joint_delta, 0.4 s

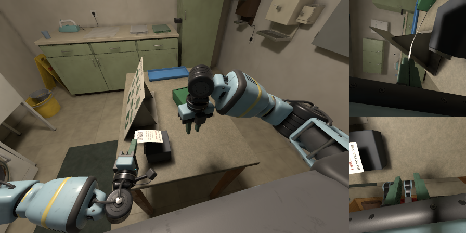R joints 86 36 -62 112 77 -109 64, 441 -163 187, -1 1 -100, 9 -100 -1, 26. L joints 84 30 -115 125 -35 -92 13, 460 67 147, 98 -21 -8, -7 7 -100, 0. Torso joints 464. Base. Head -14 46. Camera 154 -19 583, 67 -17 -72, -24 -97 0

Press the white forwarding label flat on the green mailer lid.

R510506491485504510484500 L497480508491507493492500 B500500500
